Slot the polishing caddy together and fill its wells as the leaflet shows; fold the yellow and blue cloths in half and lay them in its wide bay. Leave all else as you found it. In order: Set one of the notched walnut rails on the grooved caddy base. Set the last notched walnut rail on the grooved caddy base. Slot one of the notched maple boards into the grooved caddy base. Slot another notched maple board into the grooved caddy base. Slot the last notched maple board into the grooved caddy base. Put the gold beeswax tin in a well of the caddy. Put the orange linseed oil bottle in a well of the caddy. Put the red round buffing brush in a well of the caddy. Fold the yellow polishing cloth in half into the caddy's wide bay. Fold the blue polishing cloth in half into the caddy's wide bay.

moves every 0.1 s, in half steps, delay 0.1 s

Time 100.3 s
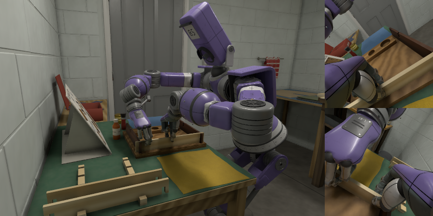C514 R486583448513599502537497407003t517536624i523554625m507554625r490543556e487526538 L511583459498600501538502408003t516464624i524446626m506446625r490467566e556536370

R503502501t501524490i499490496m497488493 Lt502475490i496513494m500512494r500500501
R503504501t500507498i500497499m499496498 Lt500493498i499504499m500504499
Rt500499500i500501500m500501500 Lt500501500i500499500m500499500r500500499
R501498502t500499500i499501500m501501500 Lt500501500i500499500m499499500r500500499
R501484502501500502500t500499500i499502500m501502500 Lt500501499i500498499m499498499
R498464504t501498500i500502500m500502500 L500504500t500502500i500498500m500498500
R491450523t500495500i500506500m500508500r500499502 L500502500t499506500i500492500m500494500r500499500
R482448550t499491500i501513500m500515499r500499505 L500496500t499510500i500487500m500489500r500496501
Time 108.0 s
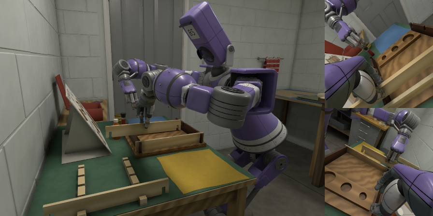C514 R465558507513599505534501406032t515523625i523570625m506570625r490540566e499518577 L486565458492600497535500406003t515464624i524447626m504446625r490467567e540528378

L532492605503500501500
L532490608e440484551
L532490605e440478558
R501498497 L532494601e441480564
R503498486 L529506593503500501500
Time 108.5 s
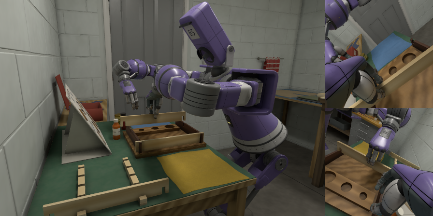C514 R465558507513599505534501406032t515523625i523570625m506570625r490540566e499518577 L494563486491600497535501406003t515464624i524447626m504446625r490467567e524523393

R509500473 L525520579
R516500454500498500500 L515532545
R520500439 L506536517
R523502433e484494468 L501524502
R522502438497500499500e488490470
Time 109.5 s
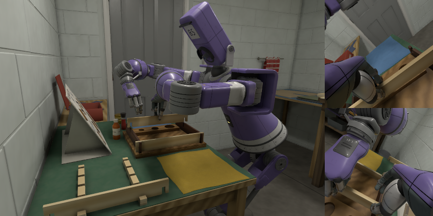C514 R471559487513599504535500406032t515523625i523570625m506570625r490540566e494517567 L498570497491600499535502406003t515464624i524447626m504446625r490467567e518527401

hold
R500512500t500506500i500496500m500495500 L497500499502500499500
R500526500502500499500 L494500499503502498500
R500538500t500506500i500496500m500495500 L496500500
R500542500t500505500i500496500m500495500
R499538503t500504500i500496500m500495500
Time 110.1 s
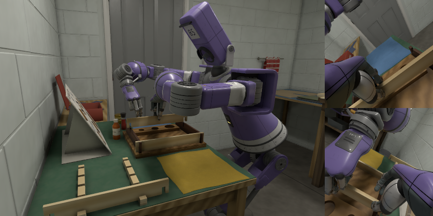C514 R471565487513599505535500406021t515529625i523566625m506565625r490540566e493520567 L497570497492600500534503406003t515464624i524447626m504446625r490467567e518528400

R501528502t500505500i500496500m500495500 L500500500
R500514500t500505500i500496500m500495500
Rt500505500i500496500m500495500
Rt500505500i500496500m500495500
R500500500t500501500i500496500m500497500
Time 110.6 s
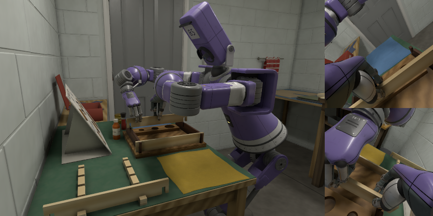C514 R471570487513599505535500406008t515536625i523560625m507558626r490540566e493522568 L497570497492600500534503406003t515464624i524447626m504446625r490467567e518528400

Ri500496500m500500499
Rt500500499i500495500
Rt500509497i500498499m499495498
Rt502523492i498492497m499489496r500500498
Rt504534485i497487494m499484493r500500497
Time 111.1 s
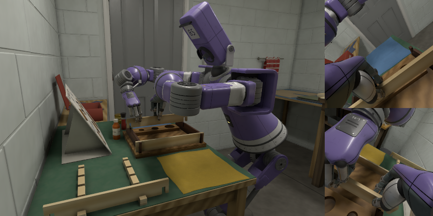C514 R471570487513599505535500406005t515536625i524556626m506556625r490540566e493522568 L497570497492600500534503406003t515464624i524447626m504446625r490467567e518528400

Rt504535482i497484492m499483490
Ri497483492m498482490r500500497
Rr500500497
Ri496484493
R500506500497500499500t505534483r500500497 L501506502497500499500
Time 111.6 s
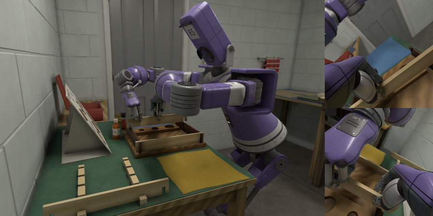C514 R471570487513599505535500406003t515538624i524556625m505556625r490540561e493522568 L497570497492600500534503406003t515464624i524447626m504446625r490467567e518528400

R500514500 L503514501494500499500
R500518500497500499500e501502502 L503518501
R500518500m500482490r500501498e501500502 L501518502
R499518498e500504500 L501518502
R500520500e498512501 L502520499
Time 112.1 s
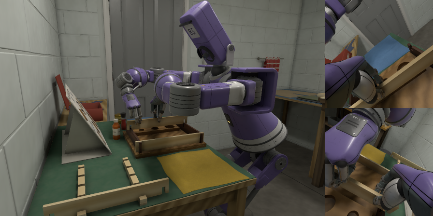C514 R472573487514599503535498407003t515538624i522556625m505556625r490541558e494523568 L497574497493600498534501406003t515464624i524447626m504447625r490467567e517528401

R500514500499500503500r500501499 L500518500e498508501
R500512500 L502516499498500501500
R498506497 L496508498
R495510496t503534483r500501499 L495510496
R494506499 L494508499
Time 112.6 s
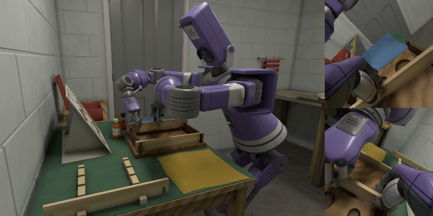C514 R472577487513599503535498407003t516538624i522556625m508556625r490542556e493525568 L497578497492600497534500406003t515464624i524447625m504447625r490467567e517531401

R497504502 L497506502
R503502505 L503504505
R509502506 L508504505
R508502502 L508504502
R505502497 L506504498
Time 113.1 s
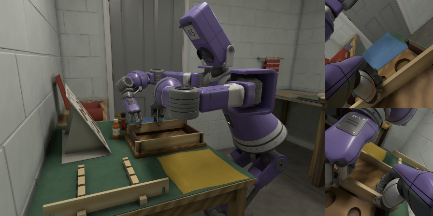C514 R472578488512599503535498406003t515538624i522556625m508556625r490543556e494525569 L498579498492600497534500406003t515464624i524447625m504447625r490467567e517531402

R498502494 L498506494
R494502494 L494504494
R493502500 L493504497
R495502503t504533483m497481489 L497506502
R500502504 L502506503
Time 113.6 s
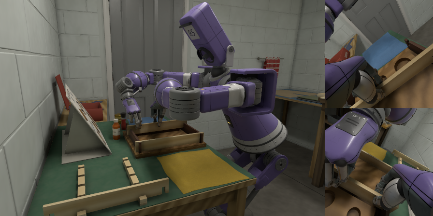C514 R471579487513599503536498407003t515538624i522556625m508556625r490543556e493526568 L497579497492600498534500406003t515464624i524447625m504447625r490467567e517532401

R507500503 L507506503
R507500500 L507506500
R505500497 L505506497500500500500
R500500496 L501506497
R496502498 L498508497
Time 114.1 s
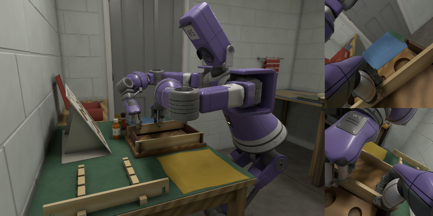C514 R472580487513599503535498406003t515538624i522556625m507556625r490543556e493526569 L497580497492600498534501406003t515464624i524447625m504446625r490467567e517532401

R497502499 L499508498
R498502501 L500508500
L500508500
R500498500
hold
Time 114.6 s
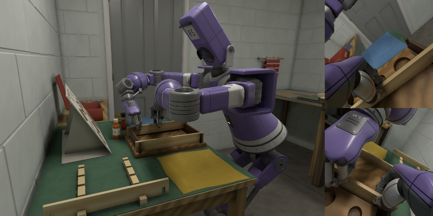C514 R472580487513599503536498407003t515538624i522556625m507556625r490543556e493527568 L497581498492600498534501406003t515464624i524447625m504447625r490467567e517533401

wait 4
R500496500
hold
Rt504533484m498480488
hold
hold
R498502501 L502508499
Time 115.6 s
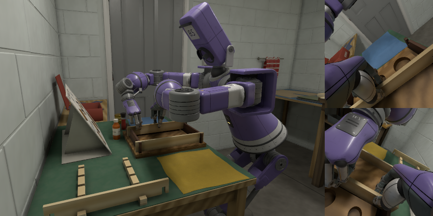C514 R472580487513599503535498407003t515538624i522556625m506556625r490543556e493527568 L497581498492600498534501406003t515464624i524447625m504447625r490467567e517533401

R498508501 L502512499498500501500
R498510501498502501500 L502516499
R500510500 L500516500
R500510500 L502516499
R500510500501500502500 L502516499498500501500
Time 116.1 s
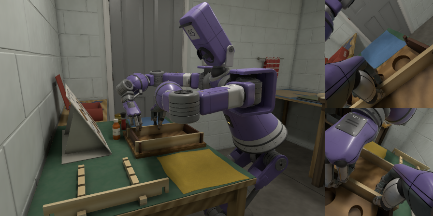C514 R472583487512599502535498406003t515538624i522556625m506556625r490543556e494528569 L497583498491600497534500406003t515464624i524447625m504447625r490467567e517535402

R500510500499500503500 L502516499499500503500
R500510500 L502516499
R500514500i498485494 L502520499
R498500501 L500500500
R498500501
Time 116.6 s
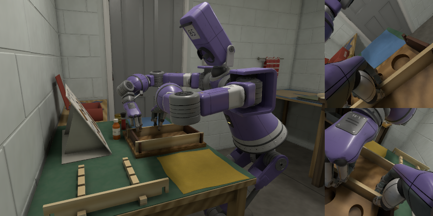C514 R472583487511599502535498406003t515538624i522556625m506556625r490543556e494529569 L497584498490599497534501406003t514465624i524447625m504447625r490467567e517535402

hold
hold
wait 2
R500502500t502524490i499489496m499485492 L502502499t503476490i497513494m501511494
R500504500t500507498i500497499m500495498 Lt501493498i499504499m500503499
Rt500499500i500501500m499500500 Lt500501500i500499500m499500500
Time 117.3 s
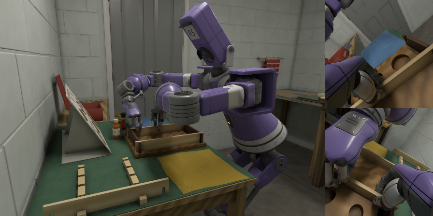C514 R472583487511599502535498406003t515538624i523556625m508555625r490543556e494529569 L497584498490599497534501406003t515465624i524447625m505447625r490467567e517535402

R501498502t499499500i499502500m498501500 L502498499t500501500i500499500m499499500
R501482502t500499500i499502500m499502500 L499482498t500502500i500498500m500498500
R498462504t500498500i499502500m499502500 L498464494i500498499m500498499
R490448525t500494499i500506499m499506499r500499502 L492456469t500506500i499493499m500494499r500498500
R480444551502500499500t500490500i501510500m499512499r500499505 L486458438t500509500i500487499m501487499r500496500
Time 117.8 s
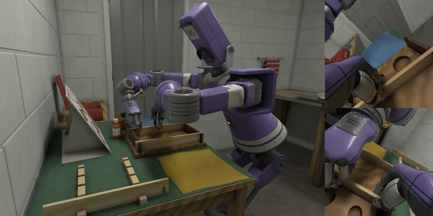C514 R471578488511599502535498406009t515534625i522559626m507559626r490543556e495526571 L497579497490599497534501406010t515468624i524442626m504443625r490467567e519532399

R471448573i501508500m500509500r500499505e519472533 L478472411t500507500i499487499m502489500r500496500
R467456588503500498500t500495500r500499505 L477486398i500493500r500496500
R464460595i501501500r500499505 L475494392t501500500i500499501m501499501r500497500
R464466592503500498500r500499505 L478496395i500502501
R465464589 L474492393
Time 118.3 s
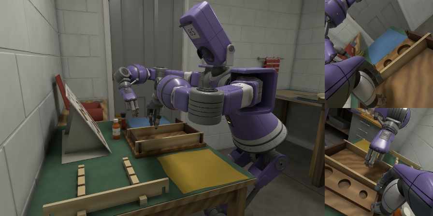C514 R464567507512599503535499406028t515526624i523568625m506569625r490541563e499522578 L492574475490599497534501406030t515475624i524430625m506431625r490461566e532530384

R468468583503500498500 L475492392
R476474563e506486506 L477494394e558496465
R484484541 L475496395e551496472
R492492522 L474494393e545498478
R497498507 L475494395499500498500e539500482
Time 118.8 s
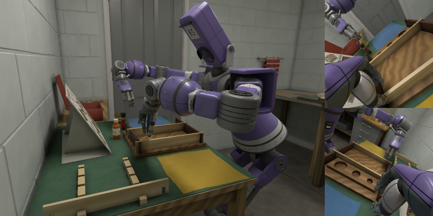C514 R457559526513599504534499406028t515525624i524568625m506569625r490541566e501520582 L485572443490599497534501406028t515475624i523432626m506432626r490460566e551530372

L474494393
L473496396
L473494396
L475494395
L474496393
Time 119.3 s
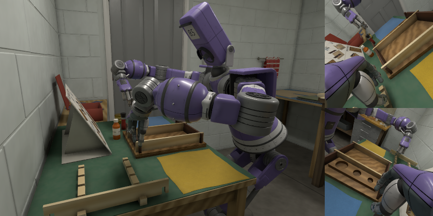C514 R457559527513599505535500406028t515525624i524568625m506569625r490541566e501520581 L478570415491600497534501406028t515475624i523432626m506432626r490460566e557531370

L472498394499498498500e491496504
L470496395e481492508
L472494394e472492511
L472496394e459496517
L471498397e444492524
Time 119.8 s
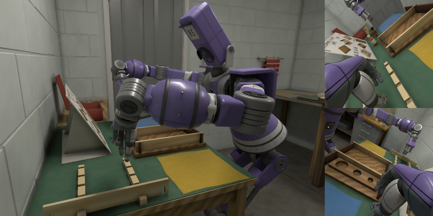C514 R457559527513599505535500406028t515525624i524568625m506569625r490541566e501520581 L471569387491600497535501406028t515475624i523432626m506432626r490460566e551530372

L477516413499498498500
L482534435
L491544463
L496538486
L499524498
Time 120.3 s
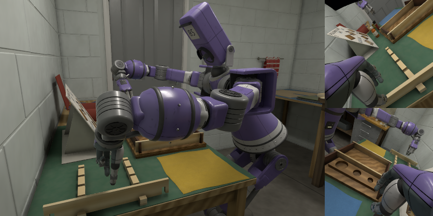C514 R456559527513599505535500406028t515525624i524568625m506569625r490541566e501520581 L467576369492600498536501407028t515475624i523432626m506432626r490460566e541532377

hold
hold
hold
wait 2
R500502500
hold
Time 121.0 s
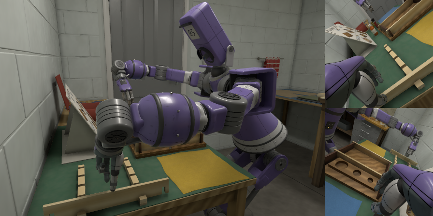C514 R457559527513599505535500406028t515525624i524568625m506569625r490541566e501520581 L467578369492600497536500407028t515475624i523432626m506432626r490460566e541532377

hold
hold
L500518500t500495500i500506500m500506500
L500536500
L499542498i500506500m500506500
L500536500t500496500i500506500m500506500
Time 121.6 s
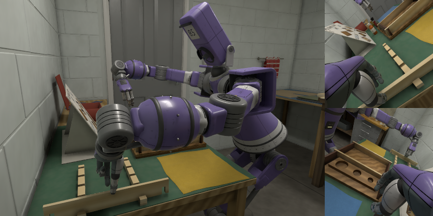C514 R457559527513599505535500406028t515525624i524568625m506569625r490541566e501520581 L467583369492600497536500407019t515471624i523437626m506437626r490460566e541535378

L500522500498502501500t500496500i500506500m500506500
Lt500496500i500506500m500506500
L500500500500500500500t500496500i500506499m500506499
Lt499496500i500506499m500506499
Lt500494498i499504498m500503498
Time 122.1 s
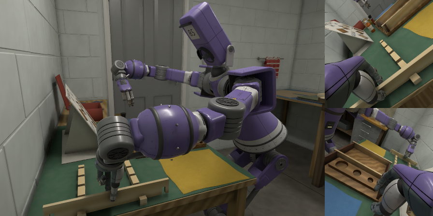C514 R457559527513599505535500406028t515525624i524568625m506569625r490541566e501520581 L467587369492600497535500406007t515467625i524445626m506445626r490460566e541536378

Lt502480493i498508497m500508496r500499498
Lt504469485i497514494m499513492r500500497
Lt504466483i496516492m499515491r500500497
Li496518492m498517491r500500497
Lr500500497
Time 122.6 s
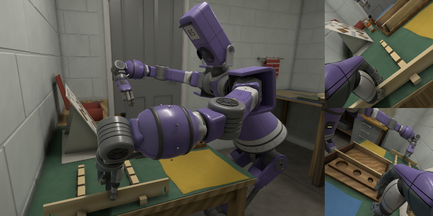C514 R456559527513599505535500406028t515525624i524568625m506569625r490541566e501520581 L467587369492600497535500406003t514463624i521445625m503446625r490460563e541536378

Lt507468484r500500497
Lr500500497
Lr500503502
Lt505467484
Lr500503503
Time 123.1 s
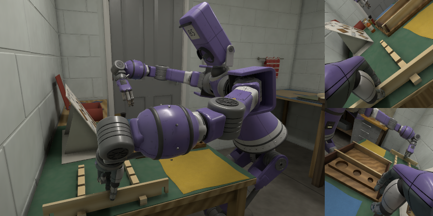C514 R456559527513599505535500406028t515525624i524568625m506569625r490541566e501520581 L467587369492600497535500406003t515464624i517446625m506446625r490462561e541536378

Lr500503503
hold
Lr500503503
hold
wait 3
Rt500498500i500502500m500501500 L500480500
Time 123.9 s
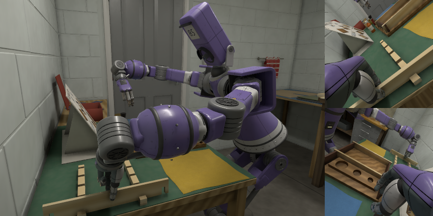C514 R456559527513599505535500406028t515525624i524568625m506569625r490541566e501520581 L467587369492600497535500406003t514464624i517446625m506446625r490467567e541536378

L500456504
Ri500502500 L505438523e522470483
Rm500501500 L510436546
L517454577
L520474601502500499500
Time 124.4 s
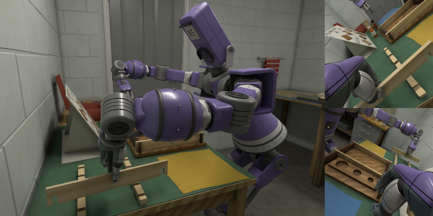C514 R457559527513599505535500406031t515524624i524570625m506570625r490541566e501520581 L468574376492600496535499406002t515464624i517446625m506447625r490467567e545532375

L523486609
L524486611501500497500
L524488611e513492494
L523488613e503488498
L522486612503500498500
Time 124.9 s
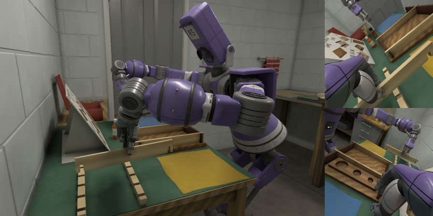C514 R456559527513599505535500406031t515524624i524570625m506570625r490541566e501520581 L475570408493600496535498407002t515464624i517446625m506447625r490467567e554530371

L522488612
L521488613502502499500
L519488614
L519488614e461488521
L518490610e459486522
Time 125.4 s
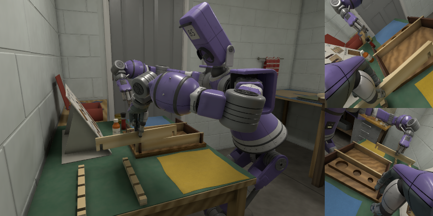C514 R457559527513599505535500406031t515524624i524570625m506570625r490541566e501520581 L480567438495600497535499406002t515464624i517446625m506447625r490467567e547529374

L518492612e450484530
L515494612
L513490613503500501500
L516494613
L512492611501500502500e439482554
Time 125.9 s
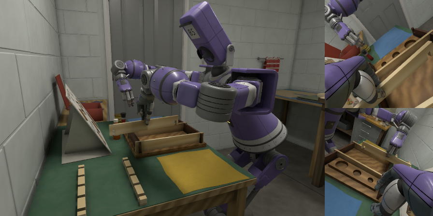C514 R456559527513599505535500406031t515524624i524570625m506570625r490541566e501520581 L484565468495600497535499406002t515464624i517446625m506447625r490467567e532526384

L513494616e435480566
L511494612501500502500e440480570
L512494614502500503500e443482577
L512496611e447484584
R501500497 L512496611e452484591
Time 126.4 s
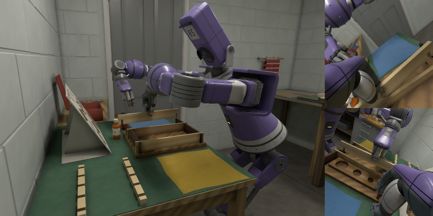C514 R457559527513599505535500406031t515524624i524570625m506570625r490541566e501520581 L487564495493600498534500406002t515464624i517446625m506447625r490467567e519521400

R504500488 L510504603502500503500
R510500472502500499500 L510518589
R517498453 L506532553
R522498438 L502536522
R523502435e492492484 L500524500e498516501
